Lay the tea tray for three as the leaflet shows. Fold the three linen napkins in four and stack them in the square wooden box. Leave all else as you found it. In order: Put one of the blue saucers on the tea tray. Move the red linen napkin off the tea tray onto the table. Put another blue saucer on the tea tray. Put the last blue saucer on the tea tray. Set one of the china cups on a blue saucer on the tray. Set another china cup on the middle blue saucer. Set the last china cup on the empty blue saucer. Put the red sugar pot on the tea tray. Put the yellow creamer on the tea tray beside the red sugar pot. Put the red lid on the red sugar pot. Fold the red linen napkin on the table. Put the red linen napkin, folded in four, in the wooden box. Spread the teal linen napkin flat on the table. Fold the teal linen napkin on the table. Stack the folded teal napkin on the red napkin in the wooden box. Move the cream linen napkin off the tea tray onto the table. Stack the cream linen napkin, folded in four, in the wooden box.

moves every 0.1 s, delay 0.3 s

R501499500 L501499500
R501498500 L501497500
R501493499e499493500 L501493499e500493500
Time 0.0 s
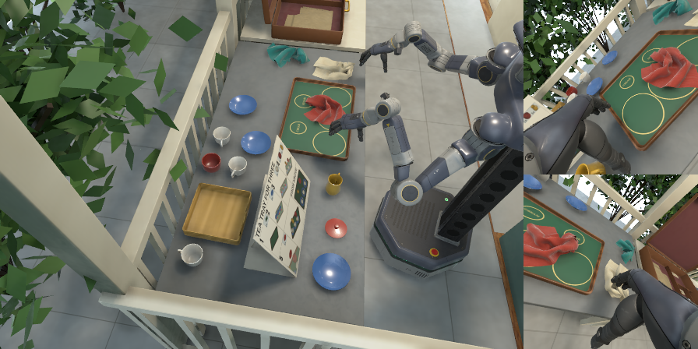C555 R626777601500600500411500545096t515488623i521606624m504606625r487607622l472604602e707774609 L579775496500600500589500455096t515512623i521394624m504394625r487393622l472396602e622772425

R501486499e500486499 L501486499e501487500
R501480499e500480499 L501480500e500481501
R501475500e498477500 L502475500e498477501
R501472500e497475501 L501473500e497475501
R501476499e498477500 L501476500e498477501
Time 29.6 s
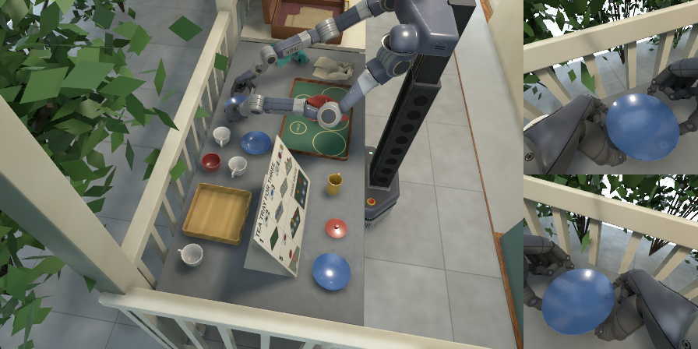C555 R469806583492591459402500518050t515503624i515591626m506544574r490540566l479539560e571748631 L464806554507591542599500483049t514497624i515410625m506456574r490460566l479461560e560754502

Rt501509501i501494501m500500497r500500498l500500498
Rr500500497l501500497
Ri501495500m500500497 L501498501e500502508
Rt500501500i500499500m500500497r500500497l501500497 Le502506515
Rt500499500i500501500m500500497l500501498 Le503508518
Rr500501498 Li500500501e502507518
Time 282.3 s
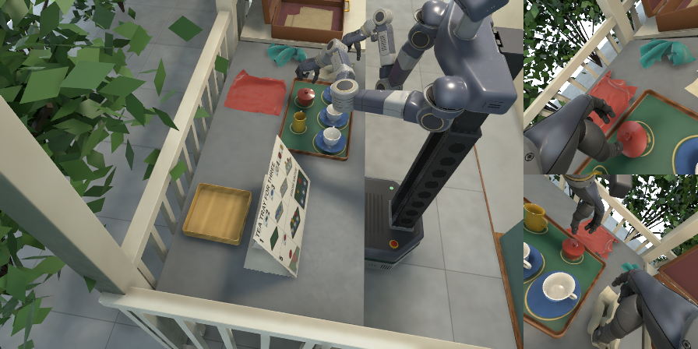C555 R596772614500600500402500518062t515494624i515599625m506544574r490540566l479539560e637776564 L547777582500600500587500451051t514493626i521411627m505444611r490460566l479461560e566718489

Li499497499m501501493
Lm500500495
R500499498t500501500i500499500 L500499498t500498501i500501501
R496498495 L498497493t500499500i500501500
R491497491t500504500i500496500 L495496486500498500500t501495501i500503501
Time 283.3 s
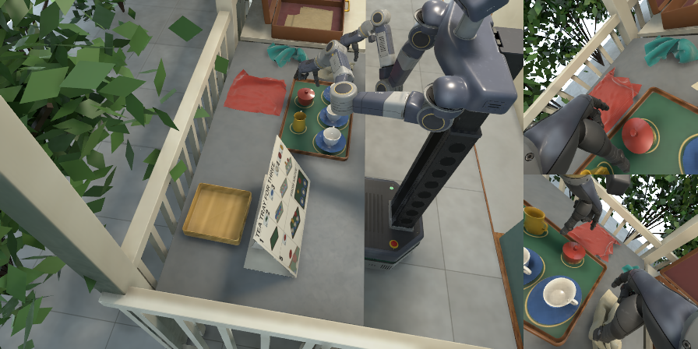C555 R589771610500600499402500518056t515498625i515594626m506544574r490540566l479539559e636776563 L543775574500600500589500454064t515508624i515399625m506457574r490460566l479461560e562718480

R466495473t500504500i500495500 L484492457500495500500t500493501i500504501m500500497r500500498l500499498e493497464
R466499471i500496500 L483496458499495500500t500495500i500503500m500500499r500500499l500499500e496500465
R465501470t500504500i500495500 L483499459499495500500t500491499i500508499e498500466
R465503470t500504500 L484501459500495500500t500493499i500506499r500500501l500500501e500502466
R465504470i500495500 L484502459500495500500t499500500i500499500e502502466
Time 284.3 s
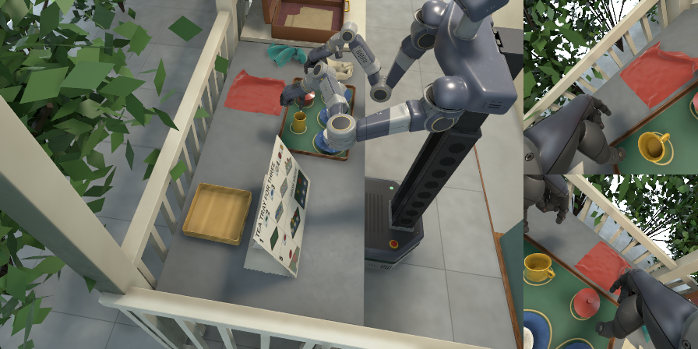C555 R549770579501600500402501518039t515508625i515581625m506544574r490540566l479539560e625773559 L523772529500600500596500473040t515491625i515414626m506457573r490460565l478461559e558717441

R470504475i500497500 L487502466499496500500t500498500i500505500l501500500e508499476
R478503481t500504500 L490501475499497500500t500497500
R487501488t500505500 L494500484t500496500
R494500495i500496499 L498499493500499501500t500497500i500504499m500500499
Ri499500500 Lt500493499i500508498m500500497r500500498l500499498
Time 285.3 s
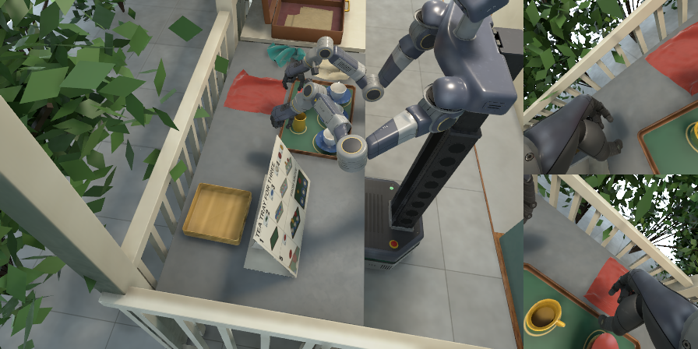C555 R528773563500600500402500517026t515519625i515575625m506544574r490540566l479539560e615769556 L513773506500600500598500482023t515480624i515427625m506456573r490460565l479461559e563718426

R502499500 L502500501
hold
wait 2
B501498500
B505490500
B511480500
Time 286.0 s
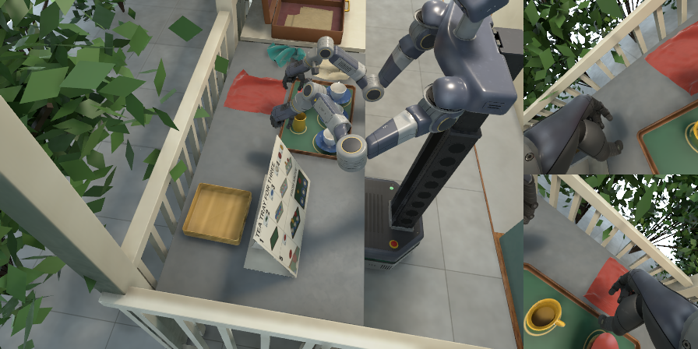C555 R528773563500600500402500517026t515519625i515575625m506544574r490540566l479539560e615769556 L513773507500600500598500482025t515481625i515425626m506457574r490460566l479461560e563718426

R500500504500500500500 B517469501
B522460501
R500501504 B526453501
L501499502 B528449500
B529445500
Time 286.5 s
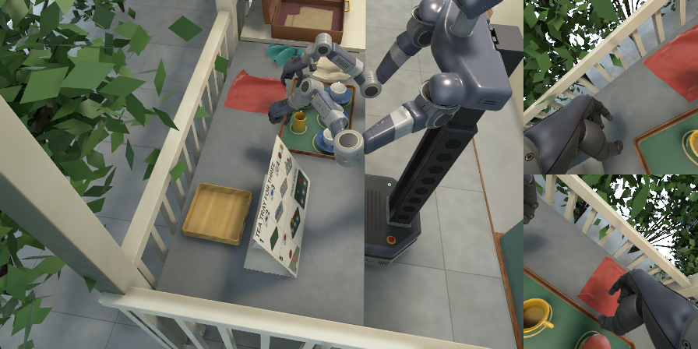C555 R524773573500600500401500517026t515519625i515575625m506544574r490540566l479539560e610769570 L509773517500600501598500482025t515481625i515425626m506457574r490460566l479461560e558718440

B530444501
B530445501
B528449501
B526454501
B522461501
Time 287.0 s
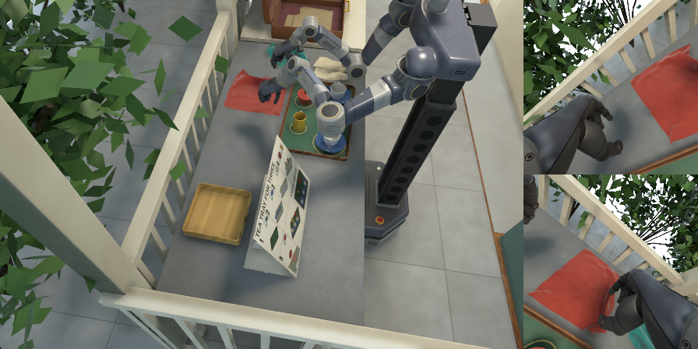C555 R513773608500600500401500517026t515519625i515575625m506544574r490540566l479539560e599769602 L498773552500600500599500483025t515481625i515425626m506457574r490460566l479461560e548718472

B517469500
B511479500
B506489500
hold
hold
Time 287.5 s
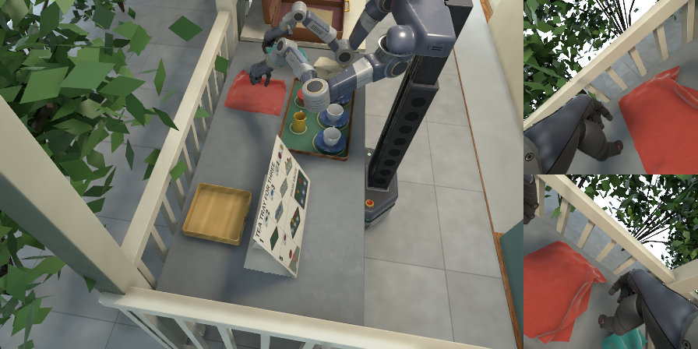C555 R505773629500600500401500517026t515519625i515575625m506544574r490540566l479539560e592769624 L490773573500600500599500483025t515481625i515425626m506457574r490460566l479461560e541718492

hold
hold
hold
hold
hold
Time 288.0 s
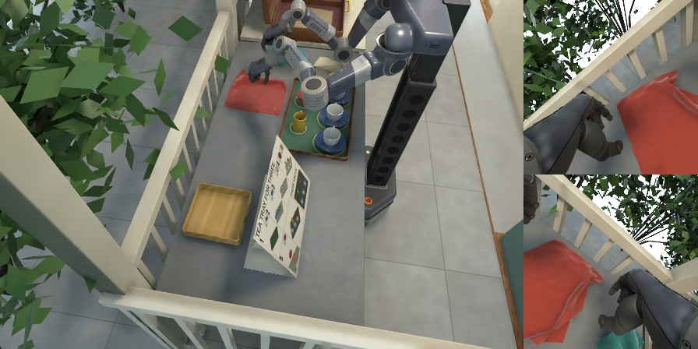C555 R505773629500600500401500517026t515519625i515575625m506544574r490540566l479539560e592769624 L490773574500600500599500483025t515481625i515425626m506457574r490460566l479461560e540718493

hold
hold
R501500500 L501500500
R498505500500499500500 L499505500
R495511499500498500500t500501500 L498511498t500499500i500501500
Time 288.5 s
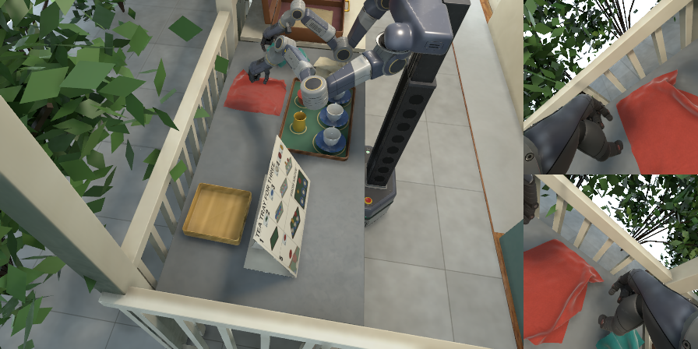C555 R505773630500600500401500517026t515519625i515575625m506544574r490540566l479539560e592769624 L490773574500600500599500483025t515481625i515425626m506457574r490460566l479461560e540718493

R490520497500497500500i500499500 L495519496500501500500
R486527495500496500500i499500500 L492527494
R484532494500495501500t500505499i500495499m500500499r500500499l500500499 L491532494500501500500e504514501
R483534495500495501500t500501500i500498500m500500501r499500500l500499500 L491534494500502501500t500499500i500501500e503513503
R484534495500495501500t500504499i501496500m500500499l501500500 L492534494e504515503
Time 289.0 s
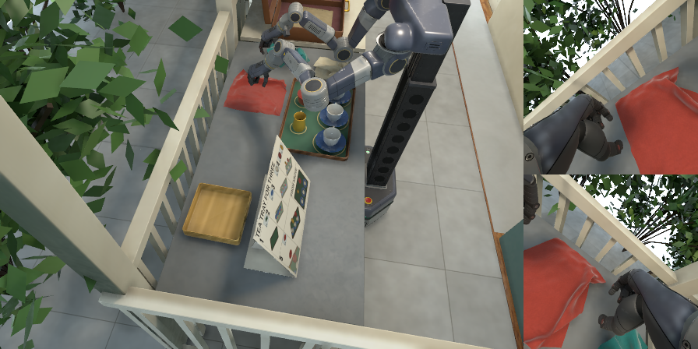C555 R501780629500600500401500513025t515519625i515575625m506544574r490540566l479539560e593770625 L488780573500600500598500482024t515481625i515426626m506457574r490460566l479461560e542723494

R485532495499495501500t500499500i500501500m500500501r500500501 L493532495500501500500e504515504
R490529495 L495529497e503513506
R495526496500498501500i499501500 L498527498e503512506
R498524496 L500524499
R500520497 L501519500
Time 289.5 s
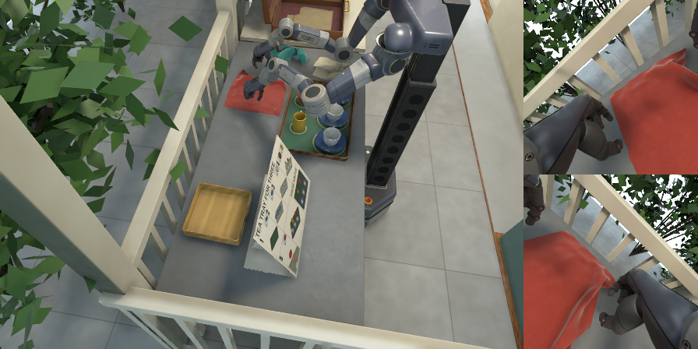C555 R492798626500600499400500504021t516522624i516572625m506543574r490540566l479539559e593770625 L483798570501600500598499480023t515480625i515426626m506457574r490460566l479461560e543730495

R501515498 L501515500
R501511498 L501511500
R501507498 L501506500
L501503500
R501500500
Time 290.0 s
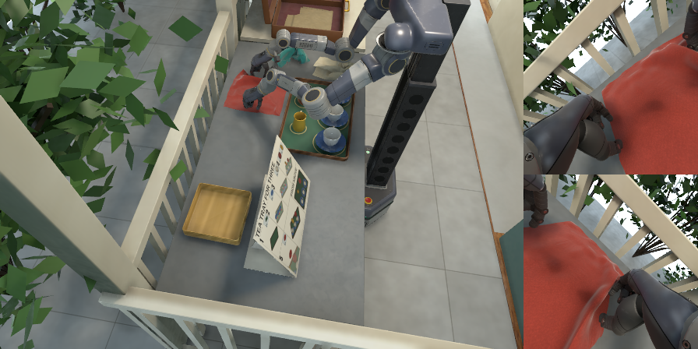C555 R491810624500600500400500503022t515521624i515573625m506543574r490540566l479539559e594770625 L482811569501600500598499480023t515480625i515426626m506457574r490460566l479461560e545735498

hold
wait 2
Rt500502500i501498500 Lt500496499i500504499
Rt500507499i501494499m500500498r500500498l500500499 Lt501492499i501508499m500500498r500500498l500500498
Rt500510498i501490498m500500497r500500497l500500497 Lt501489498i501511498m500500497r500500497
Rt500509498m500500497 L502500500m500500497r500500497l501500497
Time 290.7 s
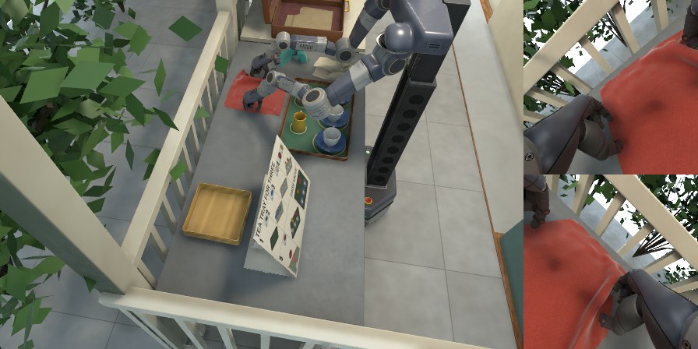C555 R491811624500600500400500503022t515521624i515573625m506543574r490540566l479539559e594771625 L482811570500600500598500480022t515479624i515427625m506457574r490460566l479461560e545736498

Rt500506499i500494499m500500497r500500497l501500497 Lt500493499i501507499m500500497r500500497
Rt500504500i500496500m500500497r500500497l501500498 Lt499497500i500503500m500500497r500500497l501499498
R501500500t500493502i499506502m500500504r500500503l500500503 Lt500497500i500503500m500500497r500500497l500500498
Rt500493502i499506502r500501504 Lt499499500i499501500m500500497r500500497l500500498
Lt499500500i499500500m500500497l500500498
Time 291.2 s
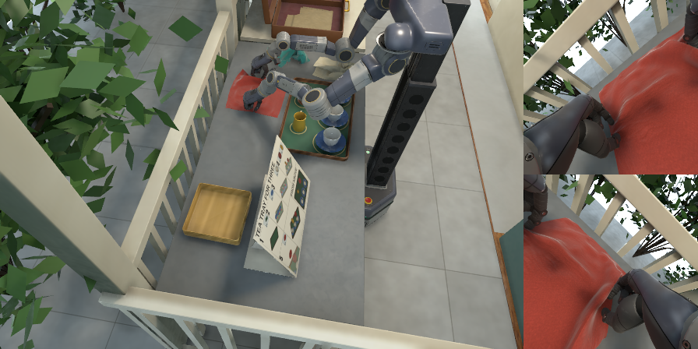C555 R491811624500600500400500503006t516532622i516563623m506543570r490540562l479539556e594771625 L482811570500600500598500480006t516468623i516438624m506457570r490460562l479461556e545736498

Rt499500500r500500501 Lm500499499r500499499
Rt500505499i500496499m500500499 Lt500502501i500498501m500500501r500499501l500500501
Rt500510498i501491498m500500497r500500497l500500497 Lt500504501i500496501m500500505r500500503l500500503
Rt501510498i501490498 Lt500505501i500495501m500500504r500501504l500501503
Rm500500497r500500497l501500497 L501500500t500503501i499497501r500502503l500500502
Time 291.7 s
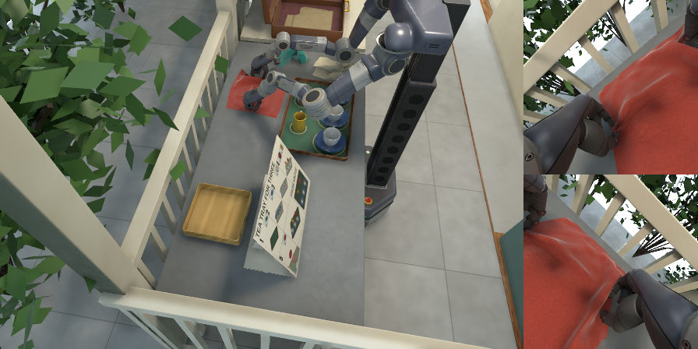C555 R491811624500600500400500503011t515529624i515566625m506543574r490540566l479539559e594771625 L482811569500600500598500480005t515468623i516438624m506457567r490459560l479460554e545736498

Rt500504499i500496499m500500497r500500497l501501498 Lm500500502r500500502l500500502
Rt499492502i499506502m500500502r500500502l500500502 Lt500496500i500501500m500500504r500499503l501500503
Rm500500502l500500502 Lt501491498i501506498m500500501r500499500l501500501
Rt499494502m500500504r500500504l500499504 Lt501489498i501508498m500500497r500500497l501500498
Ri500500501l500500502 Lm500500497r500500497
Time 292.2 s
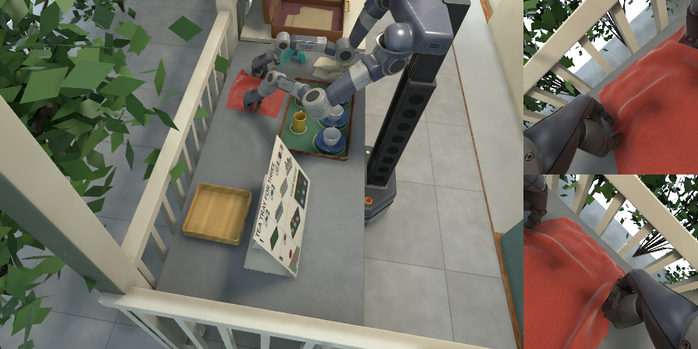C555 R491811624500600500400500503000t516537622i516559624m506543570r490540562l479540556e594771625 L482811570500600500598500480009t515471624i515436625m506457572r490460564l478461558e545736498

Rt500502500i500498500 Lt500495499i500504499m500500497r500500497l500500498
Rt500505499i500495499 Lt500497499i500503499m500500497r500500497l500500498
Rt501510498i501491497m500500497r500500497l500500498 Lt500497499i500503500m500500497l500500498
Rt501510497i501491497l501500497 Lm500500497r499500497l500499498
Rt501507498m500500497 Lm500500497l500499498
